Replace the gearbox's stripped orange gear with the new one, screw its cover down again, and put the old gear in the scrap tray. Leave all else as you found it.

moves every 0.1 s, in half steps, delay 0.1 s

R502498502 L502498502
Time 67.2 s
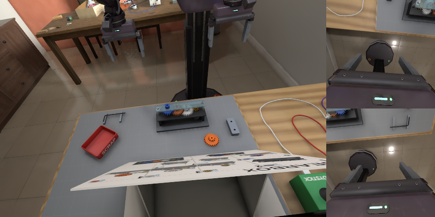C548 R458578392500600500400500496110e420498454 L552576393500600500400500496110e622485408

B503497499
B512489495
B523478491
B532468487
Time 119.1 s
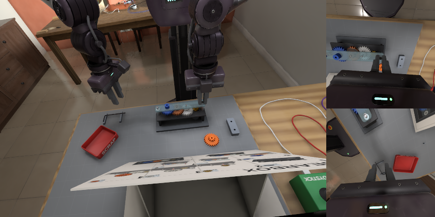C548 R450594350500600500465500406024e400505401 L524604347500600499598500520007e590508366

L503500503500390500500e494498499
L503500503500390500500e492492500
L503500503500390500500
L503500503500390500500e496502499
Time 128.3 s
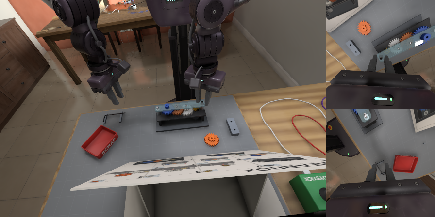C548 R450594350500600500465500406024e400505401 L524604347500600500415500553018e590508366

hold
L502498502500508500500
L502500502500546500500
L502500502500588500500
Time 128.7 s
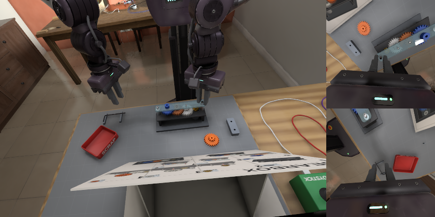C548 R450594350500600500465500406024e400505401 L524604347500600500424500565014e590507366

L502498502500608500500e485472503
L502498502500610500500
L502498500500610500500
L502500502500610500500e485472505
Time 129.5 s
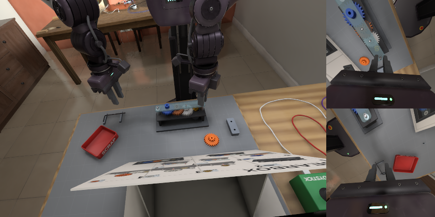C548 R450594350500600500465500406024e400505401 L524604347500600500571500570014e585496368

L502498502500610500500
L502498500500610500500
L502500502500610500500e489488504
L504498501500610500500e494496501
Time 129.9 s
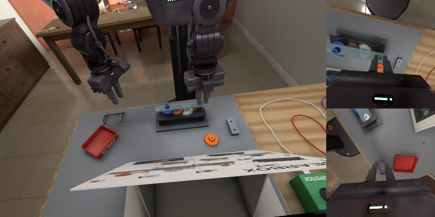C548 R450594350500600500465500406024e400505401 L524604347500600500600500494014e581490370

L503498503500610500500e498500500
L502500502500610502500e500504498
L502500502500610502500e498500500
L502498502500610500500e498504498
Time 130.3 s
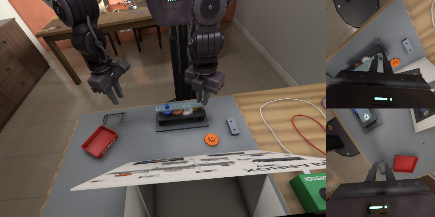C548 R450594350500600500465500406024e400505401 L524604347500600500562500422014e581490370

L502498502498610500500e496502499
L502500502500610500500e496502499
L502500502500610500500e498504498
L502498502500610500500e496502499
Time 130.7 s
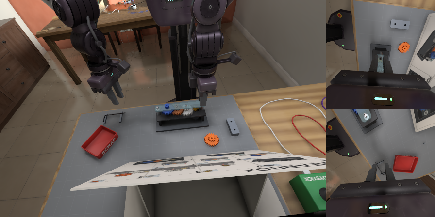C548 R450594350500600500465500406024e400505401 L524604347500600500484500401014e581490370

L504498501500610500500e498504498
L503498503500610500500
L502500502500610500500
L502500502498604500500
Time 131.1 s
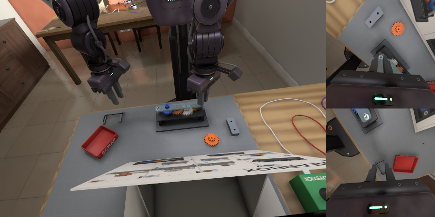C548 R450594350500600500465500406024e400505401 L524604347500600500416500446014e579487371

L502498502500564500500
L502498500500522500500
L502498500
hold
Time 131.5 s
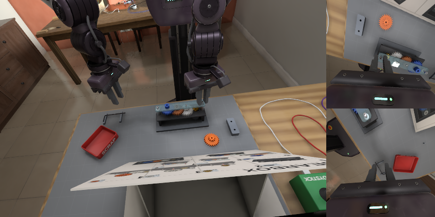C548 R450594350500600500465500406024e400505401 L524604347500600500404500472014e577485372

L502498502500498500486
hold
hold
hold
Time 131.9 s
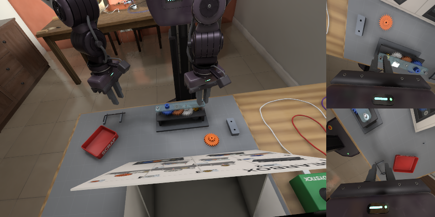C548 R450594350500600500465500406024e400505401 L524604347500600500404500472014e577485372

hold
hold
L502500502500494500500
L502500502500454500500
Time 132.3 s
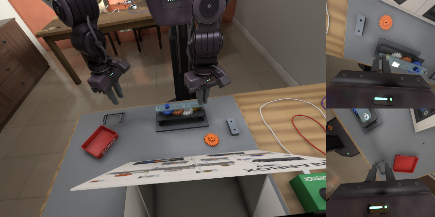C548 R450594350500600500465500406024e400505401 L524604347500600500405500470007e577485372

L502500502500412502500
L502500502500394502500
L502500502500390502500
L502500502500388502500
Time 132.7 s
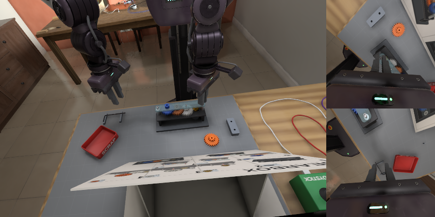C548 R450594350500600500465500406024e400505401 L524604347500600499450500414007e582491369

L502500502500390500500
L502500502500390500500
L502500502500390502500
L502500502500390502500e516530493
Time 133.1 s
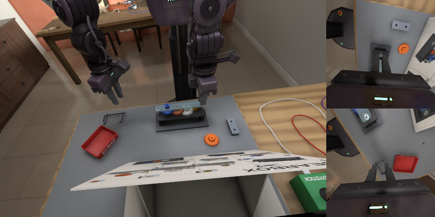C548 R450594350500600500465500406024e400505401 L524604347500600499531499405007e586498367

L502500502500390502500
L502500502500390502500
L502500502500390500500e505524495
L503500503502390500500
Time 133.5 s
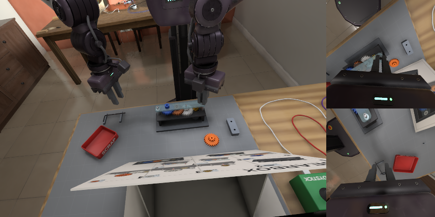C548 R450594350500600500465500406024e400505401 L524604347500600499591500459007e589504366

L503500503500390502500
L503500503500390500500e500510498
L503500503500390500500e494500499
L503500503500390500500e496500499
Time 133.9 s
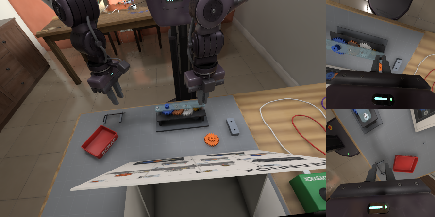C548 R450594350500600500465500406024e400505401 L524604347500600499592500540007e590507366

L503500503500390500500e494500499
L503500503500390500500e496498499
L503500503500390500500e494500499
L503500503500390500500e498508498
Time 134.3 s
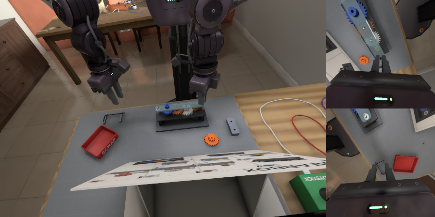C548 R450594350500600500465500406024e400505401 L524604347500600499532501595007e590506366

L503500503500390500500e496502499
L503500503500390502500e498502500
L503500503500388500500e496498499
L503500503502390500500
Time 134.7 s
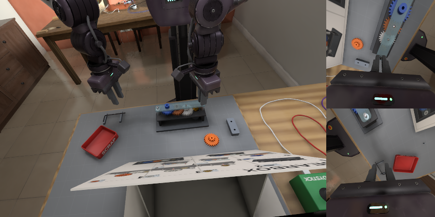C548 R450594350500600500465500406024e400505401 L524604347500600499450501587007e590506366

L503500503502398500500e505520497
L503500503500436500500
L503500503500476500500
hold
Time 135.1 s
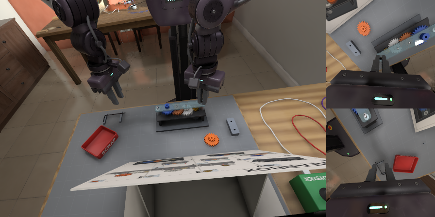C548 R450594350500600500465500406024e400505401 L524604347500600500415500553007e591509365

hold
L503500503500502500514
L503500503500502500507
L503500503500500500500
hold
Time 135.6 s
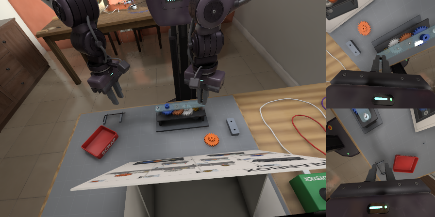C548 R450594350500600500465500406024e400505401 L524604347500600500415500553007e591509365

hold
hold
L500498502500508500500
L500498502500546500500
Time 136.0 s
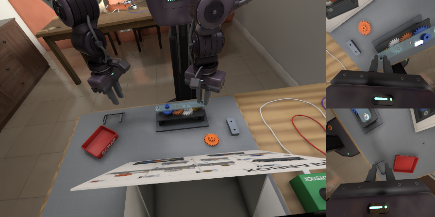C548 R450594350500600500465500406024e400505401 L524604347500600500415500553014e591509365

L502498502500588500500e489478502
L502500502500608500500
L502498500500610500500e487472503
L502498502500610500500
